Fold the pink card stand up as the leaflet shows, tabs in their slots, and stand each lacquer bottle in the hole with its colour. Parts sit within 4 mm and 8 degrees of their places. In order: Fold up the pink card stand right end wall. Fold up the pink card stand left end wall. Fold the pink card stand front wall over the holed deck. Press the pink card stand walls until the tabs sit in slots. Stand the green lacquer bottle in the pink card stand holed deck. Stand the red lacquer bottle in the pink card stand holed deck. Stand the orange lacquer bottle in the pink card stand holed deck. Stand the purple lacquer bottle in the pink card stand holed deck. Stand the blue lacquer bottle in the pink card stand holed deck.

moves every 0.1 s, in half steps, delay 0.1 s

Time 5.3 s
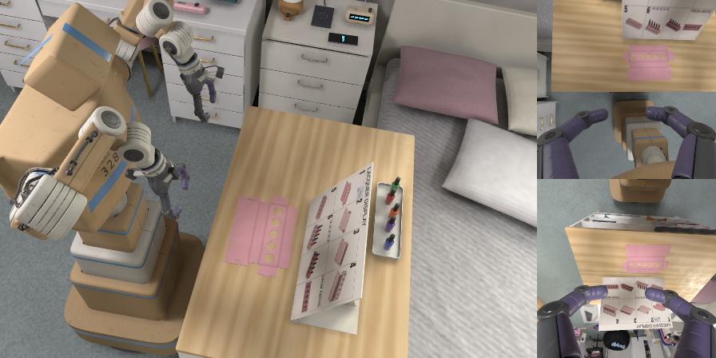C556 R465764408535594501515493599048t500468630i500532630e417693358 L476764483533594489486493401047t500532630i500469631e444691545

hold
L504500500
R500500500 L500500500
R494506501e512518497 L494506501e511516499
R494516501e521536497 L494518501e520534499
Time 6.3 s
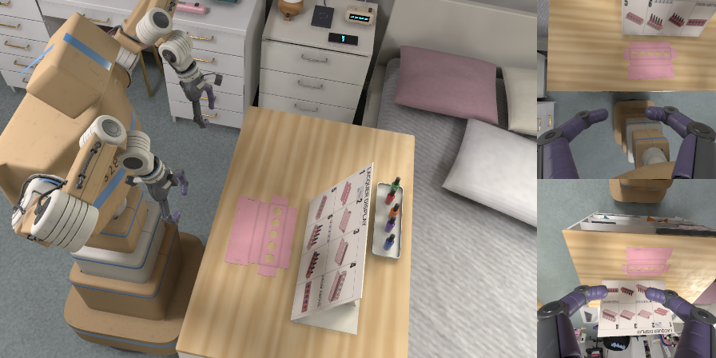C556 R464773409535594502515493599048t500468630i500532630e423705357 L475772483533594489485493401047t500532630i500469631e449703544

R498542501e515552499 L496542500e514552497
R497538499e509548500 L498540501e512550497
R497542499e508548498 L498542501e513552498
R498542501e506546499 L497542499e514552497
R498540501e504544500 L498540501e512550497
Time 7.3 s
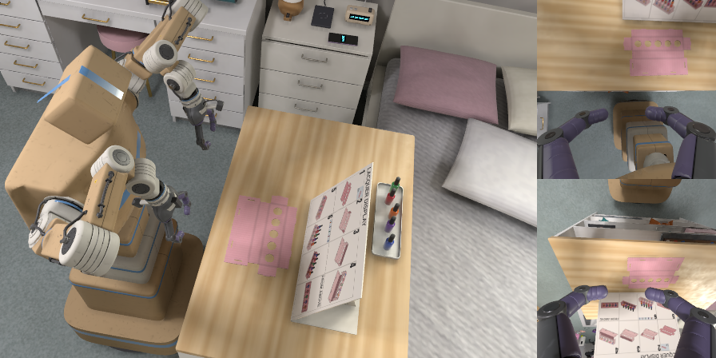C556 R464797409535594501515493599048t500468630i500532630e427730356 L475796483533594489486493401047t500532630i500469631e455729543

R497540499e505546497 L498540501e504544500
R498542501e505544497 L498542501e506544499
R498542501e506544499 L497542499e506544499
R498540501e504544500 L498538501e504544500
R496542500e506546499 L498542501e506546499
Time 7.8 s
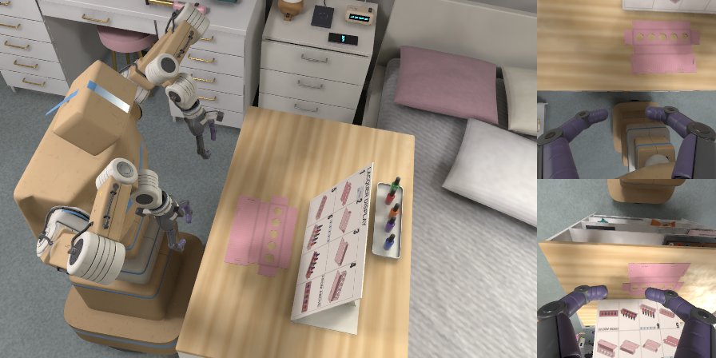C556 R464808409535594501515493599048t500468630i500532630e428741356 L475808483533594489485493401047t500532630i500469631e456740543

R496540500e506544499 L496540500e506544499
R498540501e506544499 L496540500e506544499
R498540501e506544499 L498540501e506544499
R498536501e504542500 L498538501e504542500
R498530501e502540499 L498530501e502540499
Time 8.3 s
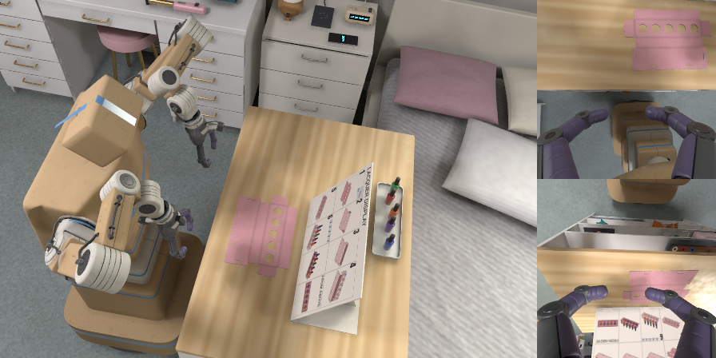C556 R464819409535594501515493599048t500468630i500532630e429752356 L475819483533594489485493401047t500532630i500469631e457751543

R496518502e500530500 L497518499e500530500
R496508500 L496508500
hold
hold
hold
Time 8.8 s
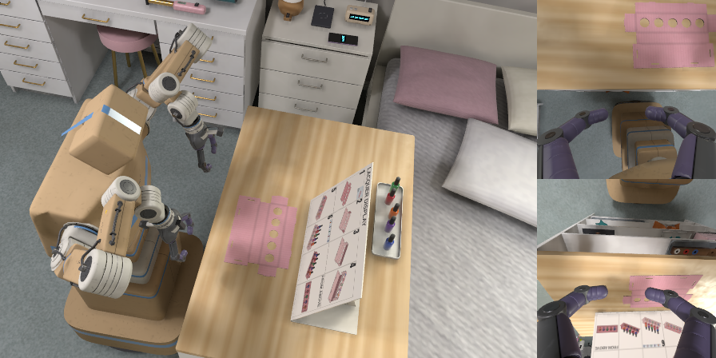C556 R464823409535594502515493599048t500468630i500532630e429758356 L475823483533594489485493401047t500532630i500469631e457757543

hold
R503498501 L504498498
R529498499e500498504 L528498493e498498496
R558500496e499494512 L555500484e495494489
R582504495e499488521 L578502477e492488479
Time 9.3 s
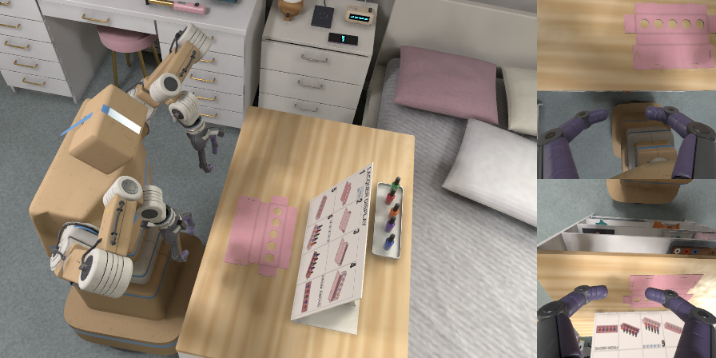C556 R466824409535594501515493599048t500468630i500532630e429757356 L477823482533594489485493401047t500532630i500469631e457757543

R593506495e503486530 L591506473e493486468
R599506494e515492535 L596508473e502494459
R599510494e533508535 L596510473e520510455
R598518495e545520534 L596518473e533522453
R595526494 L591526473
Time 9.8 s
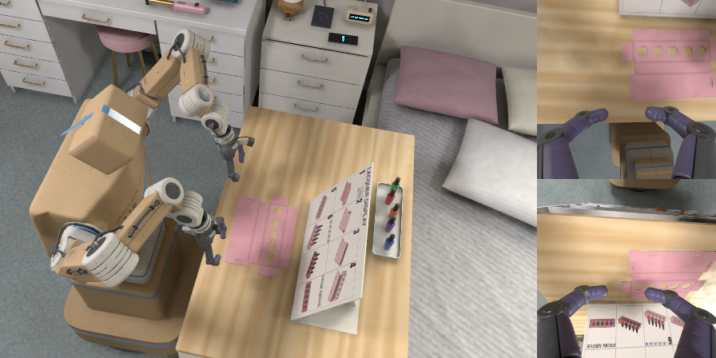C556 R490826407534594501515493599048t500468630i500532630e432756364 L500826476532594489486494401047t500532630i500469631e457755534

R590536494 L588536475
R587548495 L583548475
R570564497 L568564480
R555574498 L553574485
R533570499 L531570491
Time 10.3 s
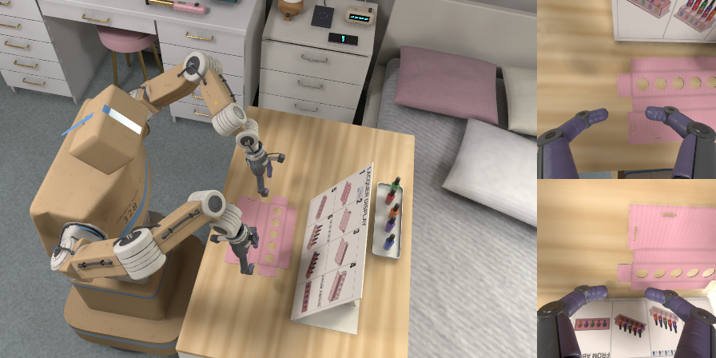C556 R513837406534594501515493599048t500468630i500532630e445765372 L522837469532594489486493401047t500532630i500469631e467764521

R513552500 L513552496
R501528502 L501528497
hold
hold
hold
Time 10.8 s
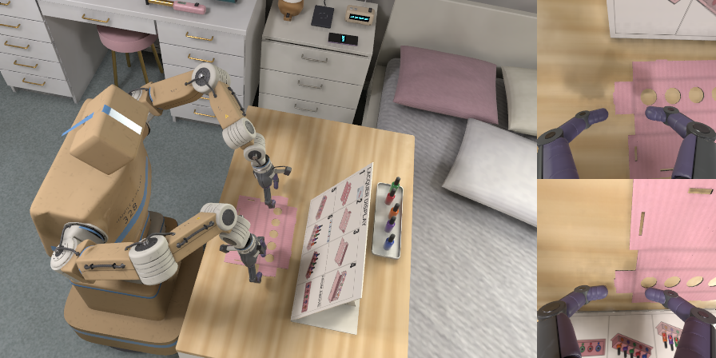C556 R517849405535594502515493599048t500468630i500532630e450772371 L527849468533594489486493401047t500532630i500469631e472771519

hold
hold
hold
L496498502
hold
R500498500
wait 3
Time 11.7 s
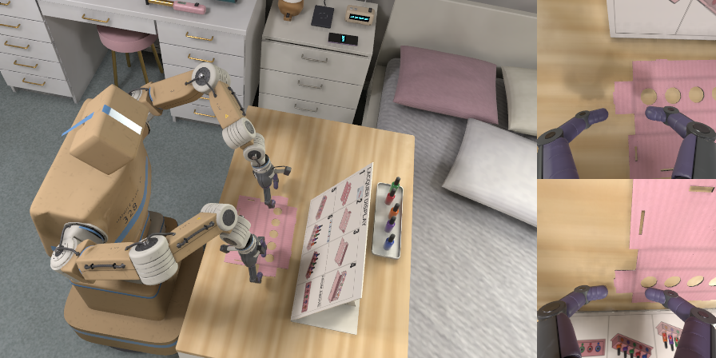C556 R518849405535594502515493599048t500468630i500532630e450772372 L527849468533594489485493401047t500532630i500469631e472771520

R498508501 L500508500
R500520500 L500518500
R500526500 L500526500
R500524500 L498524501
R498518501 L498520501
R497514499 L498514501
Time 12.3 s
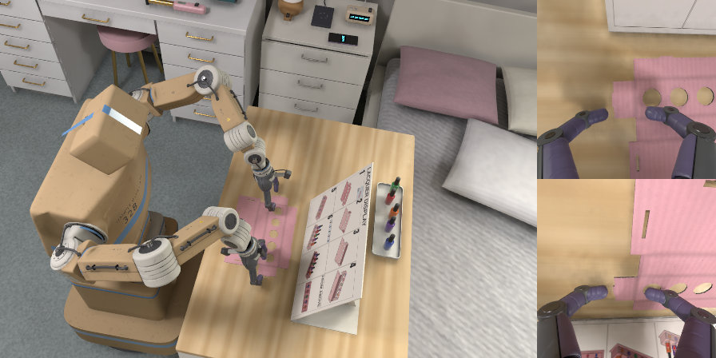C556 R518854405535594502515493599048t500468630i500532630e452775371 L527854468533594489485493401047t500532630i500469631e473774520

L498506501
hold
Li500499501
R496502502
hold
L496496495508500498500
Rt500499502 L492494493516500497500
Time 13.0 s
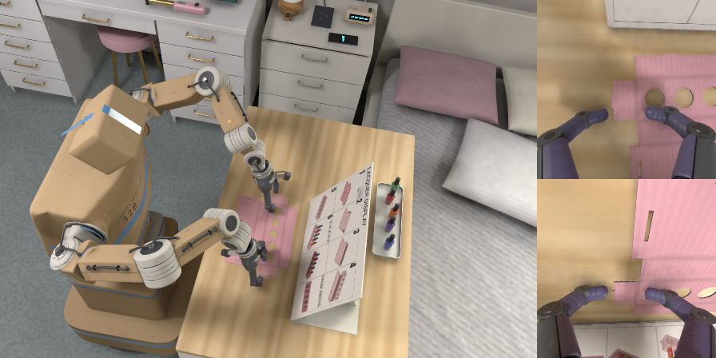C556 R518855405535594501514493599047t500468629i500532630e452775371 L527855468533594489485493401047t500532630i500469630e474775519

R497502504 L494500492514500497500i500499501
R496504506 L496508497
R499504512 L496510502
R499502516
R501500520 Lt500501502
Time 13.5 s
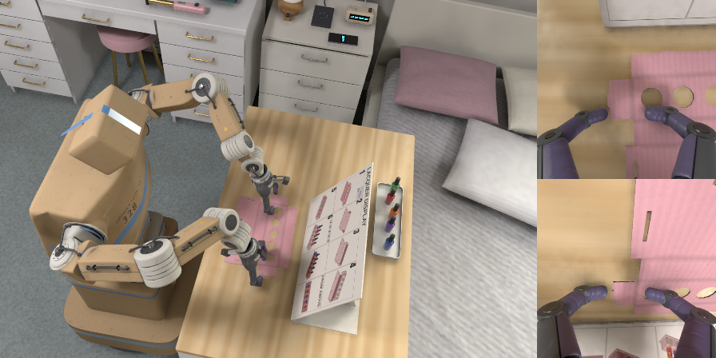C556 R518855406535594501515493599048t500467630i500532630e453775372 L527856467535594496485501401047t500531628i500468631e473774513

R502498521t500500502 Lt500501503
R501496515
R498494510 Lt500502503i500501500
R498494505t500503500
R498492505 L497508504t500503504
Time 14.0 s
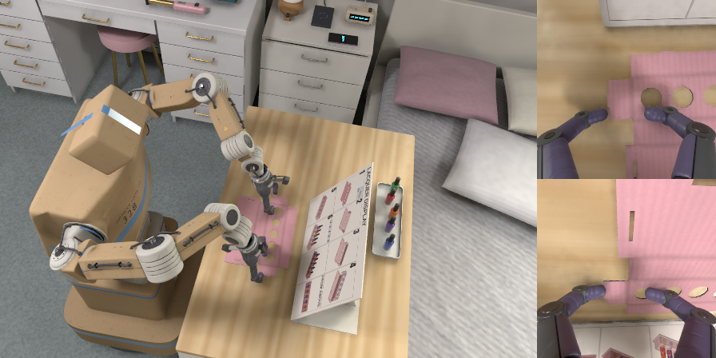C556 R519855409535594501515493599050t500465631i500532630e453775375 L527856466534594496485501401046t500531629i500468631e473774513

R500488504t500504499
R500486504
R499486507t500505499 Lt500504504
R497484508504500500500
R499484512506500499500t500505499
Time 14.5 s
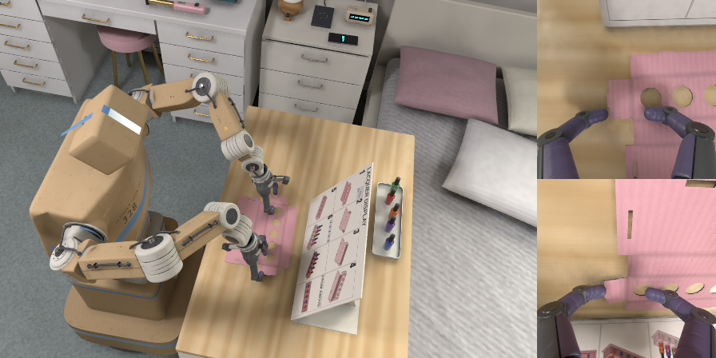C556 R519853409535594501515493599050t500465632i500532630e453775375 L527855466534594496485501401045t500531629i500469631e473774513

R500484513506500499500t500506499
R501484515 Lt500505505
R500484518506500499500t500507499
R502486521 Lt500506505
R502490526506498499500t500508499
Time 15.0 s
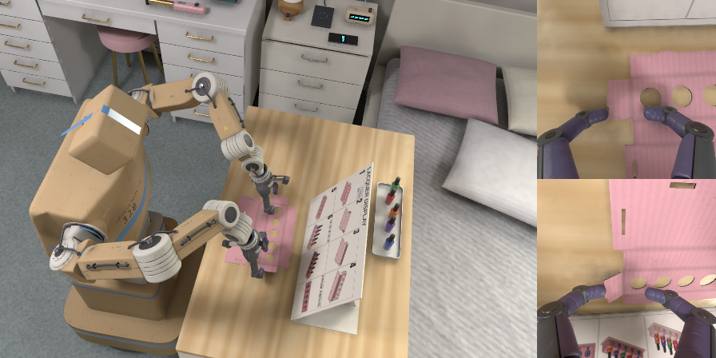C556 R519849411536593505515489598051t500465632i500532630e452774374 L527855467534594496485501401045t500530629i500469631e473774513

R501496530506498499500
R502500528506500499500 Lt500507504
R505506524506500499500t500503501 L496506502
R506508522t500501501 L496504502
R504510522504500498500
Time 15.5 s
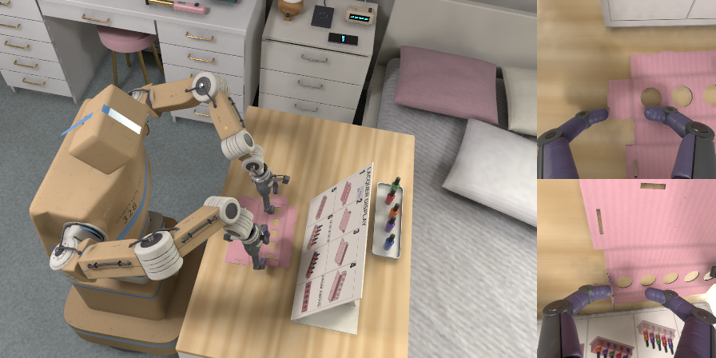C556 R520849417536593509515485598043t500472631i500532630e453775376 L527855467534594496485501401046t500532630i500469631e473774514

R502508523t500499500 Lt500505503
R502508521t500498500
R502512517t500497500
R500514513t500497500
R500512509t500497500
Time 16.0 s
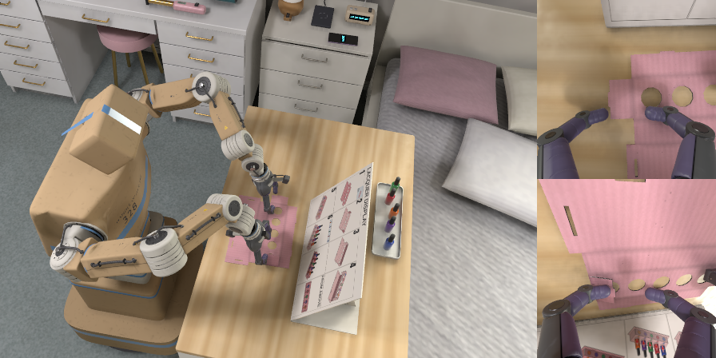C556 R521852422536593511515483597045t500470632i500532630e455777379 L527855467534594496485501401046t500532630i500469631e473774513

Lt500504502
R497506504
hold
Lt500504502
Lt500503503
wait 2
R496504502
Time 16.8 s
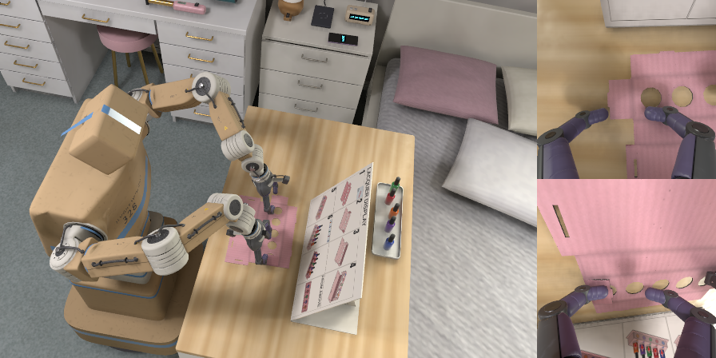C556 R522853423537593510515484598047t500468630i500532630e455778380 L527855467534594496486501401046t500531629i500469631e473774513

R497498499t500500502
R496490493
R496484487 Lt500503503
R494480478e490486485
R494484474498500501500
R494490474496500502500t500499499
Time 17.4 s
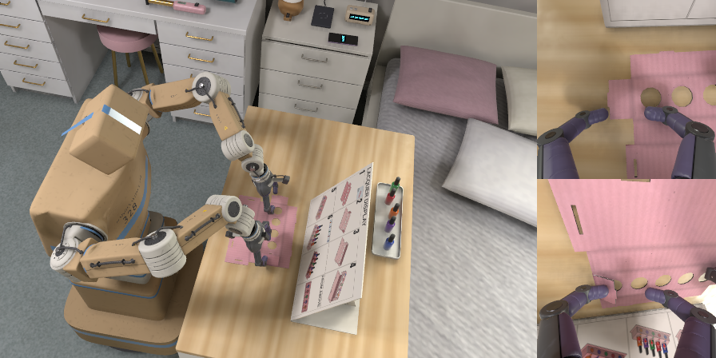C556 R521850420537593510515483597047t500468632i500532630e454776378 L527855467534594496485501401046t500531630i500469631e473774513

R495496476496500500500
R494500478496500500500t500500498
R495500485
R496500495498500501500 Lt500503502
hold
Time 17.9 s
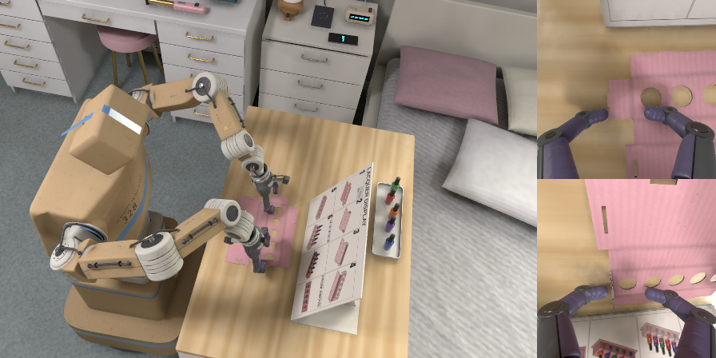C556 R520850415536593508514486598047t500468630i500532630e453774375 L527855467534594496485501401046t500531630i500469631e473774513

hold
Lt500502502
R497498495497500499500
R491504473487500502500
R485510456481500503500
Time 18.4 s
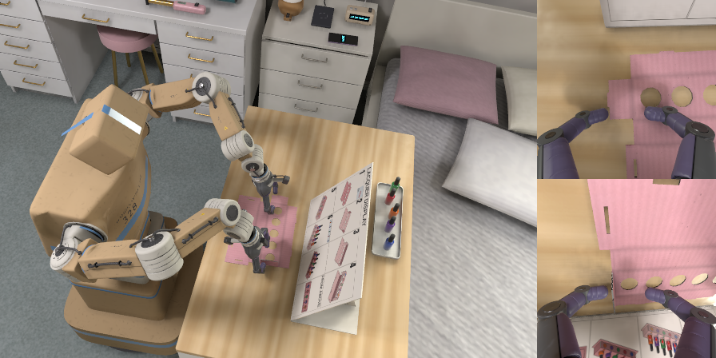C556 R520850414536593506515488598047t500468630i500532630e453774376 L527855467534594496485501401045t500531629i500469631e473774513

R489508468486500503500
hold
R497498499
hold
hold
R498498501 L496502502500500500500
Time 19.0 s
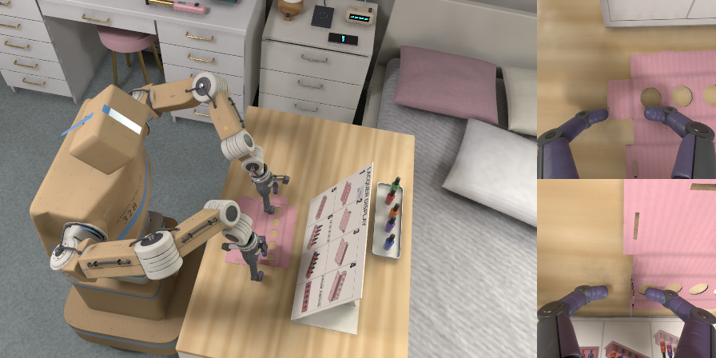C556 R518852408534594498515496599047t500468630i500532630e452774376 L527855467534594496485501401045t500531629i500469631e473774513

R498508496494498501500 L500498504496500500500
R497516495489498501500 L502494508490498503500
R498520496491498500500 L503498510489498501500t500501502
R497518499496500500500 L499502507489500501500
R496512500 L496504502t500500499
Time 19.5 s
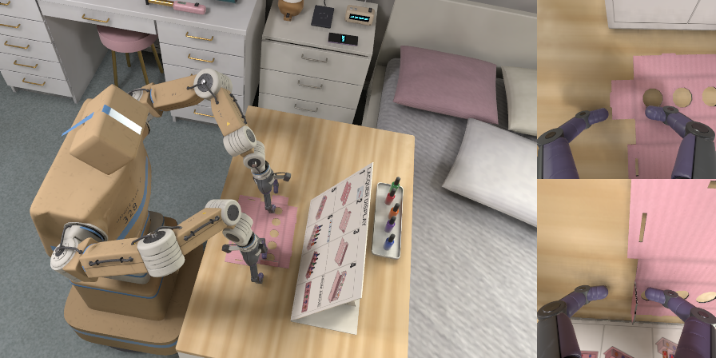C556 R519855407534594494514501599047t500468630i500532630e453775378 L527855468533594491486496401047t500533631i500469631e474774518

L496504497i500499500
Ri500501503 L497502488
L495500485
Ri500502504 L495498480
Ri500502505 L495496480i500500502
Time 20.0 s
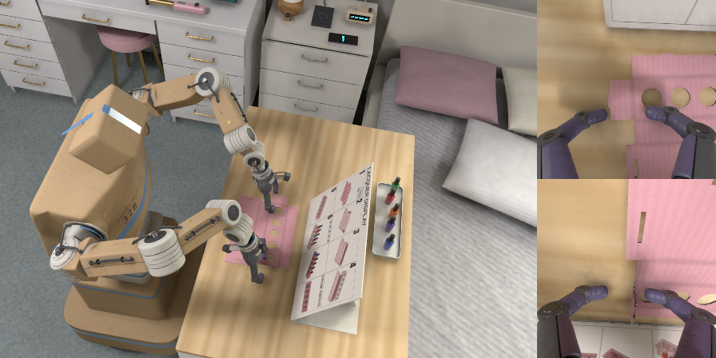C556 R519856407534594494514501599046t500468630i500531628e454775378 L527855467533594489486493401048t500533631i500468630e474775518

L496494487
Ri500503505 L496494493
Ri500504505 L498492496i500504500
L498490496
Ri500504505 L498488496i500506499
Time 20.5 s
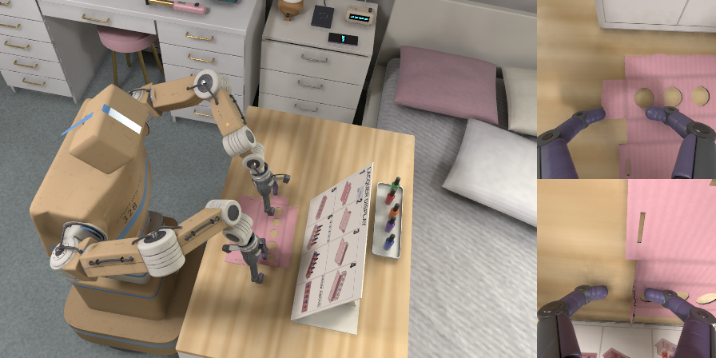C556 R519855407534594494514501599046t500468630i500530629e454775378 L527854465533594489486493401052t500533630i500464632e474775516

Ri500505506 L498488496
L497486495498500501500i500507498
L496484493496500500500i500508498
Ri500506505 L496484491494500501500i500508497
L497484488i500509497
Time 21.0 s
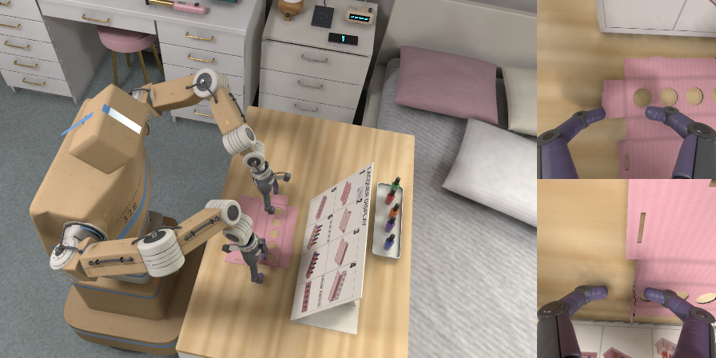C556 R519855407535594495514501599046t500468630i500530630e454775378 L527852464533594488486492401051t500533630i500465632e473774517

Ri500507505 L497484486496500500500
L496486482494500501500i500510497
R496512497i500508506 L495488480494502501500
Ri500508506 L495492480494502501500i500508498
R496508497 L493496477
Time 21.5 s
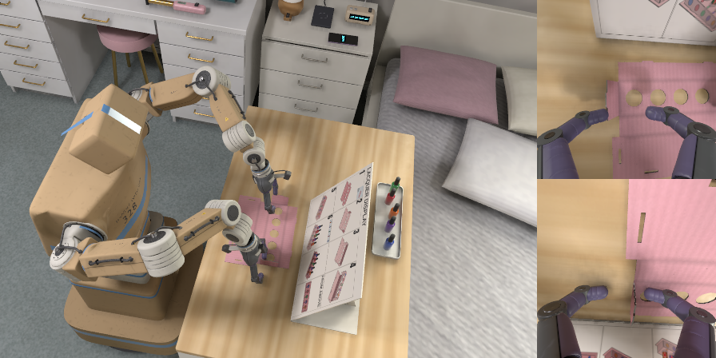C556 R519855407535594495514501599046t500468630i500530630e454775378 L526849462532593484487488402045t500533630i500471629e473773517

R496506497i500509506 L496498478496500500500i500502501
L498502477496500500500i500499502
L500506478496500500500i500498502
L498510477i500497501
Ri500508504 L496510478498498501500i500497501
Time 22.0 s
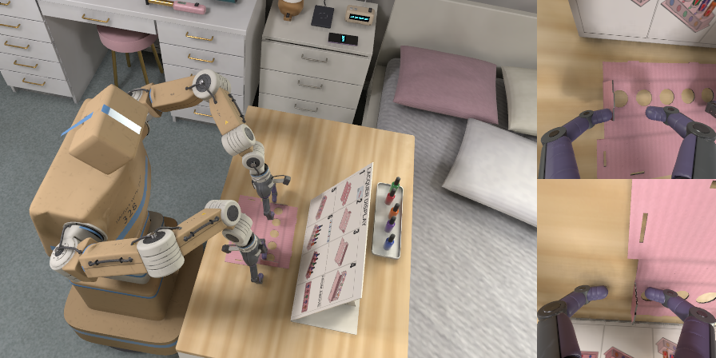C556 R518855407534594495514501599047t500468630i500532631e453775377 L526849456532593480486484402043t500533630i500473630e473774515

L495512480498500501500i500497501
L496512482i500497501
L498512487
L498512492i500498500
hold
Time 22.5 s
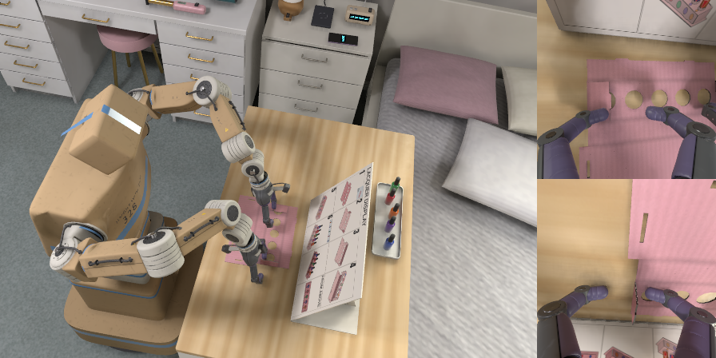C556 R518855407534594495514501599047t500468630i500532631e453775377 L526853451531593479486483402047t500533630i500469631e474777511

L496504497
hold
Ri500508503
Li500500502
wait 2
L498502501
L497496504
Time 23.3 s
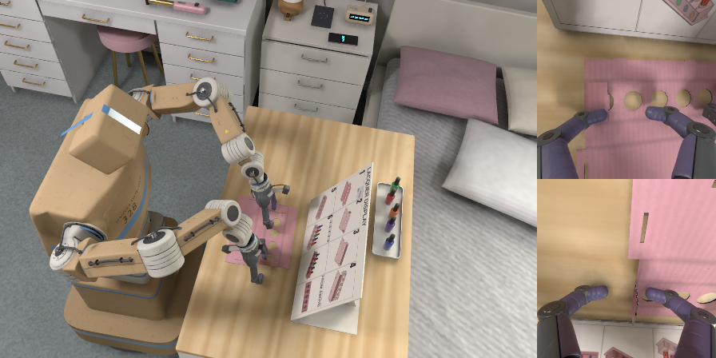C556 R518855407534594494514501599048t500468630i500532630e453775377 L526853450532593480486483402048t500533630i500468630e474777510

L498488510i500500503
Ri500507504 L499482516i500500502
L502480521
L502484526502500499500
L502490526i500500499
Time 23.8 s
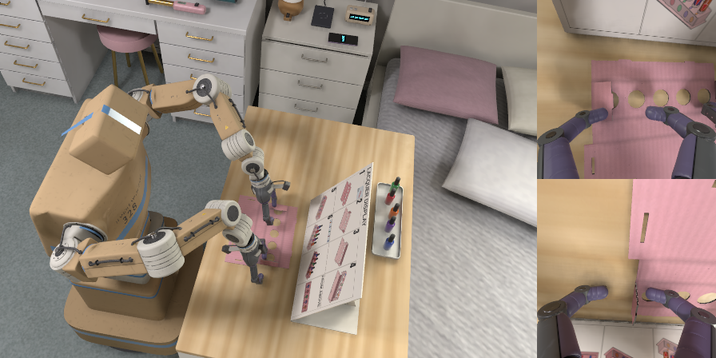C556 R518855407534594494514501599048t500468630i500533630e453775377 L526851453532593479486483402048t500533630i500468632e473775513

L500494518
L499496507502498499500
L498498501i500500499
Ri500506504
hold
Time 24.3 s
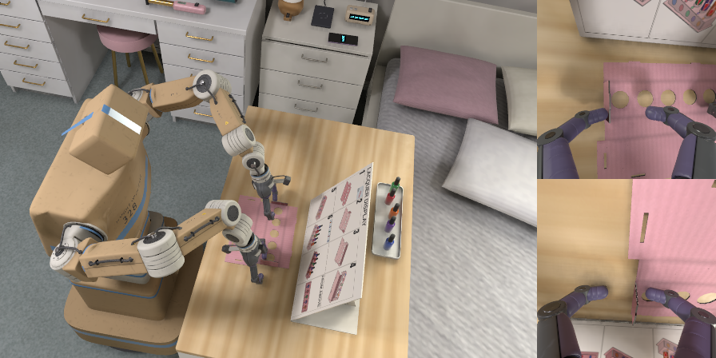C556 R518855407534594494514501599048t500468630i500532630e453775377 L526849456532593481487485402048t500533630i500468631e473774515

hold
L499498503
L501498502
hold
hold
Ri500506505
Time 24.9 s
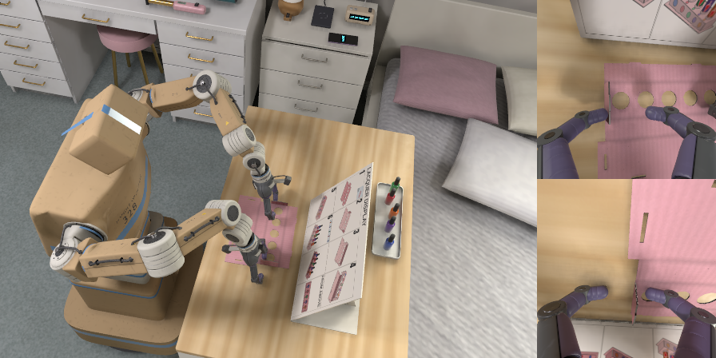C556 R519855407534594494514501599047t500468630i500532630e453775378 L527850457532593481487485402048t500533630i500468631e473774515

hold
L498500505
L500502513503500501500
L501506530511500499500
L501510548519500497500
Ri500507504 L499510547519500497500
L498504528513500498500
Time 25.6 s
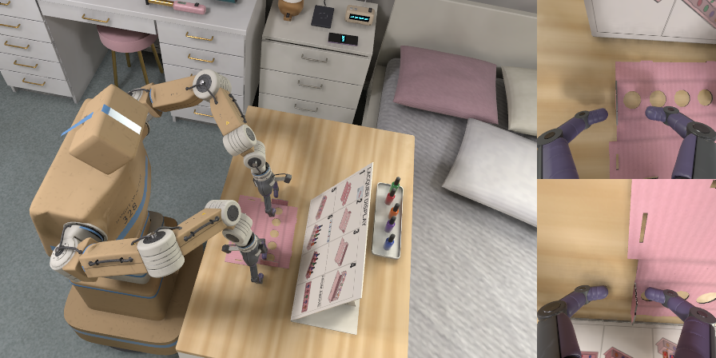C556 R518855407534594494514501599047t500468630i500532631e453775378 L527851462533594487486491401048t500533630i500468631e473774515

hold
L498498501
hold
hold
hold
L512500492506502499500
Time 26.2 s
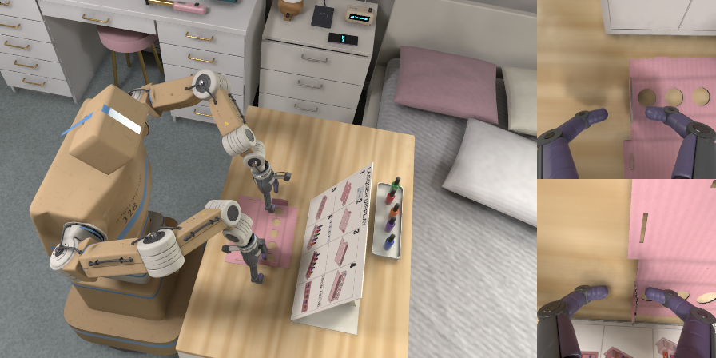C556 R518855407534594494514501599047t500468630i500532631e453775377 L527852466533594492486497401048t500533630i500468631e473773515

L522500487510502497500
L517500489508502498500
hold
hold
hold
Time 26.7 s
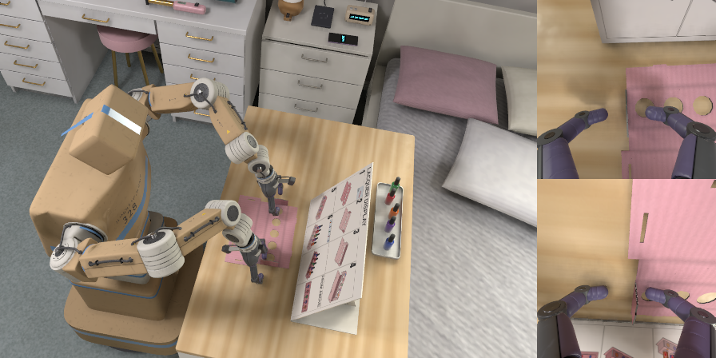C556 R518855407534594495514501599047t500468630i500532631e453775378 L531853464534594497485502401048t500533630i500468631e472775508

R498496501i500507503 Lt500496500i500505500
R499482503498498501500
R504468505504492498500 Li500505500
R509458505511486495500i500499499 Lt500494500i500505500
R513460505517480494500i500495497 Lt500494500i500505500
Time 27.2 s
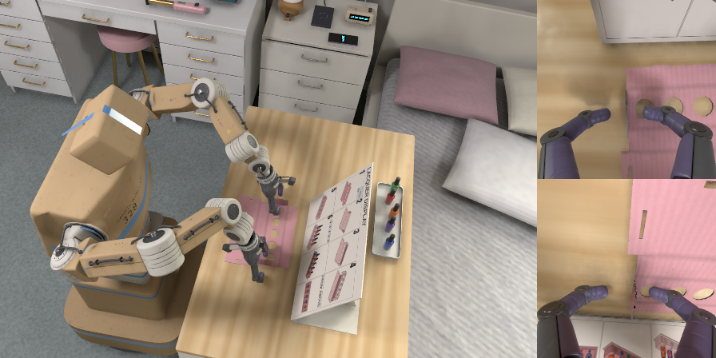C556 R519852407534594496511500599053t500468630i500538634e453774377 L531853464534594496485502401040t500529630i500472631e472775509

R520464508520476495500i500494497 Li500505500
R525470510520476495500 L498498501i500505500
R529474513519476493500 Lt500498499i500505500
R529478515521476492500 Lt500498499i500505500
R532482516521476492500 Lt500497500i500505500
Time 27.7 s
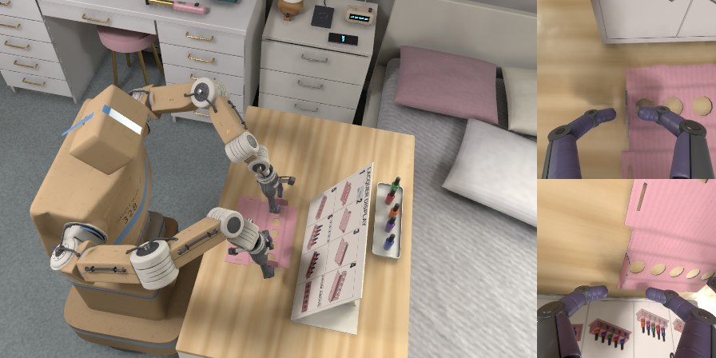C556 R525844410538591518491484598048t500468630i500532630e451774369 L531852464534594496485502401026t500523630i500480630e472775509

R534484515519476493500 Lt500497500i500505500
R535488516519474493500 Lt500496500i500505500
R535490516521474492500 Lt500496500i500505500
R534492515521476492500 Lt500496500i500505500
R529494513521476492500 Lt500496500i500505500
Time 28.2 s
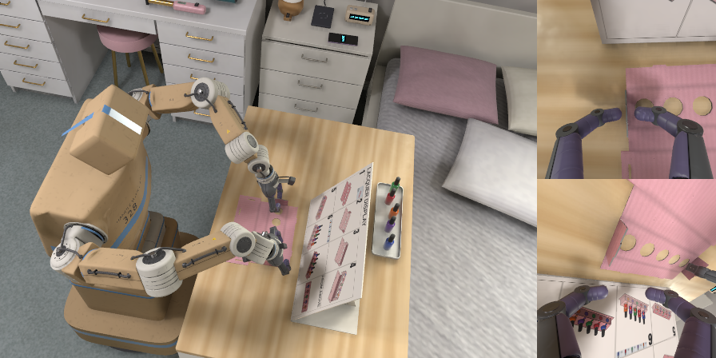C556 R534840415536584542468469590048t500468630i500532630e454780367 L531852464534594496485502401014t500518630i500487631e472775509

R520496510519478493500 Lt500496500i500505500
R510496506513486496500 Lt500496500i500505500
Lt500496500i500505500
R496498502 Lt500496500
Lt500496500
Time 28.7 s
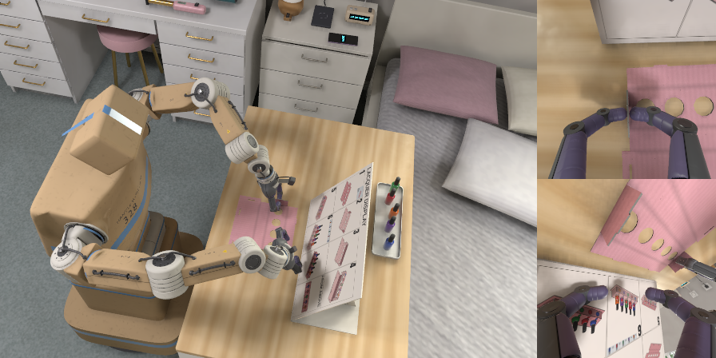C556 R539839417531576557454460579048t500468630i500532630e457786369 L531852464534594496485502401001t500511630i500494631e472775509

Lt500497498i500506496
Lt500494495i500513491
Lt500491492i500518486
R495498503 Li500516488
Lt500489494i500517489
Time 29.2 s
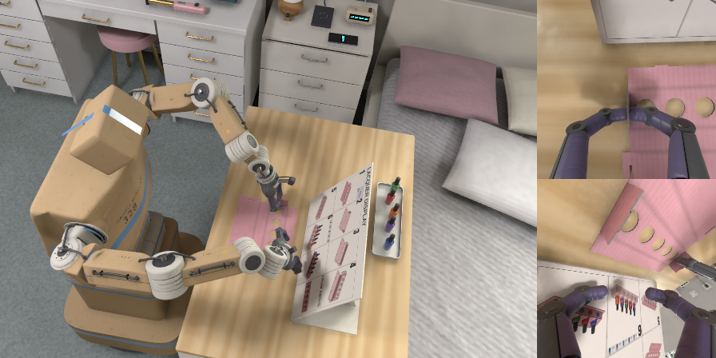C556 R539839417532576557454460579048t500468630i500532630e457786369 L531852464534594496485502401000t500510629i500496630e472775509

hold
hold
hold
R492512497500502500500 L496492502499500494500
R488526493 L495484503498500487500
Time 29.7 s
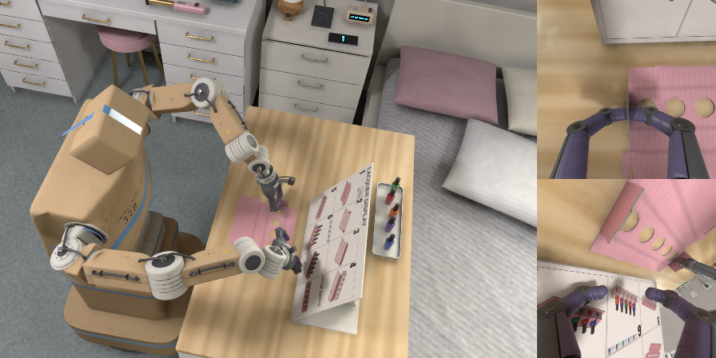C556 R539840417532576557455460579048t500468630i500532630e457786369 L531852464534594496485502401000t500509630i500496631e472775509

R488536495500502500500 L494480501497500486500
R493538499 L492480502497500486500
R496536502 L493482504498500487500
R494528501 L495484503498500487500
R486518503 L496490502
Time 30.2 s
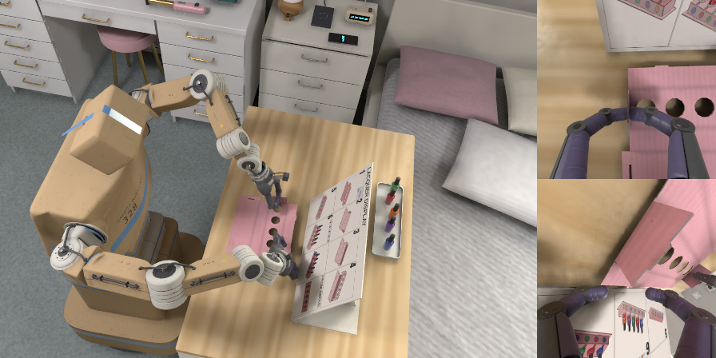C556 R538849416532576557456459580048t500468630i500532630e457790364 L530848464546589495485502401000t500509630i500496631e471771513

R478508504
R471500505e489490483
R470498503497500499500e489488481
R477500502489502496500
R487502500479504494500
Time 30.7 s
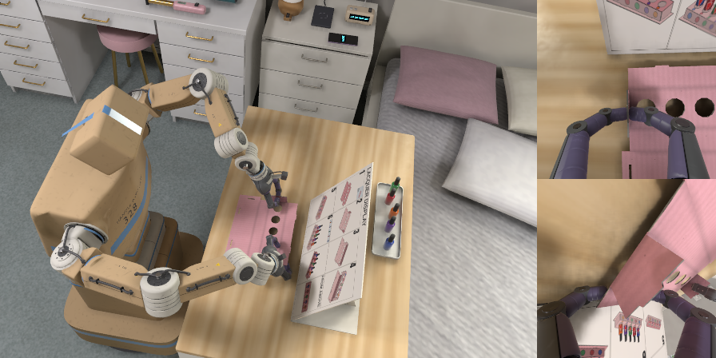C556 R533851416533576555455461581048t500468630i500532630e454789359 L530847464547588495485502401000t500509630i500496631e471771514

R494506501471506492500 L498502501500500504500
R496506500468506489500 L501506502501500506500
R497506499467506487500 L501510502500500509500
R497504499469504486500 L501510502501500511500
R497506499471502487500i500499501 L501508502501500511500
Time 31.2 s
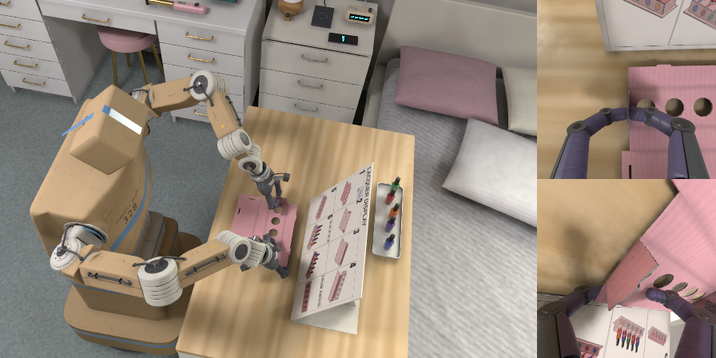C556 R532853416543584534457486589049t500467631i500532629e454783363 L530850464543590495485501401000t500509630i500496631e471772513

R496508500473500486500i500499502 L501506502503500510500
R496508500473500486500 L501506502503500510500
R497508499473498486500i500499503 L501506502502498508500
R497508499480498492500i500499504 L499504503500498504500
R496508497488500495500
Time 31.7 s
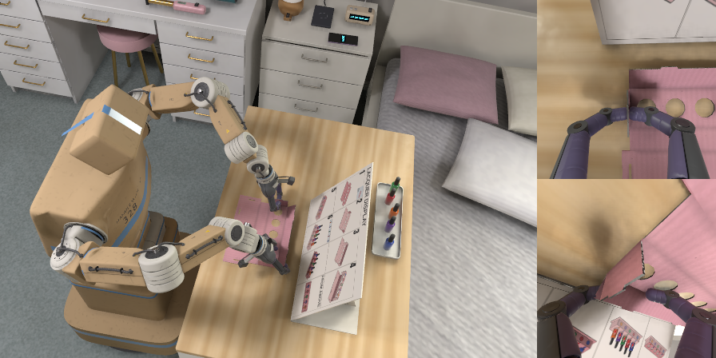C556 R532855416552584517457509590049t500466631i500532629e454779370 L531852464535594496485502401000t500510630i500497631e472775509

R494504496488508495500 L497500504501500502500
R494504496484516494500t500502498i500499504
R494502496480518492500t500503498i500499505
R493502495480518492500e506494553
R493502495481520494500e503494556
